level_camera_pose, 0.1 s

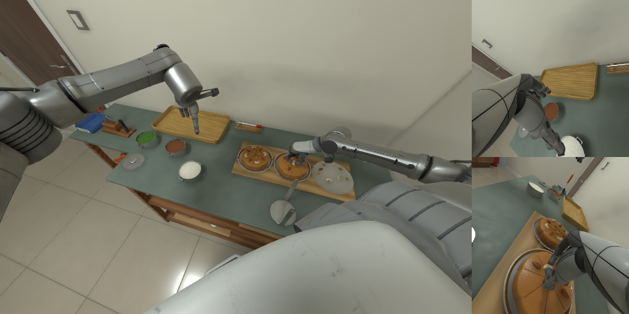R 284 624 465, 1 100 0, -89 0 45, 0, tips 18 40 122, 19 62 123, 7 49 68, -11 47 60. L -173 414 519, 0 100 0, 46 0 -89, 104, tips 9 10 133, 25 -112 135, 7 -113 135, -11 -113 131. Base. Camera 1504, 0 78 63, 100 0 0
R571656366501600500411500545000t500500500i500500500m500500500r500500500 L457603380500600500546500411104t500500500i500500500m500500500r500500500 B500500500

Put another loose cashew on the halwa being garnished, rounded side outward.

R565657369500600500402500520000t500504498i500496498
